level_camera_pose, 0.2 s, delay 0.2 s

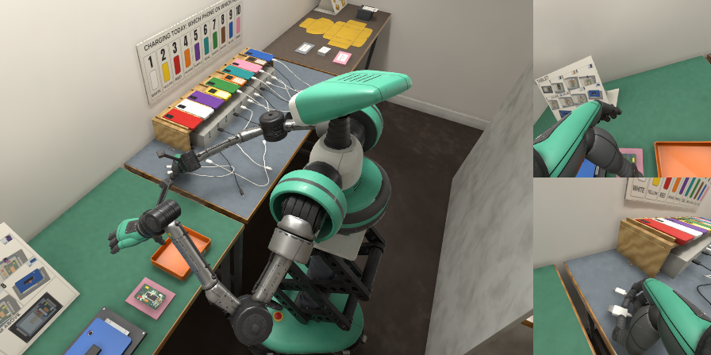R -322 998 967, -43 90 -4, -10 0 100, 4, tips 18 34 105, 18 61 107, 7 45 63, -10 42 57, -22 42 51. L -297 812 525, 1 98 18, 100 0 -3, 96, tips 15 12 123, 21 -106 124, 4 -106 125, -13 -107 122, -28 -104 102. Base. Camera 1014, 5 72 70, 100 -6 0
R420750492457590496490500600004t500500500i500500500m500500500r500500500l500500500 L426703381501598518600500497096t500500500i500500500m500500500r500500500l500500500 B500500500

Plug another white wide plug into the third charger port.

R436739494457590502504500600000t501512494i503488492r499501499l501499500
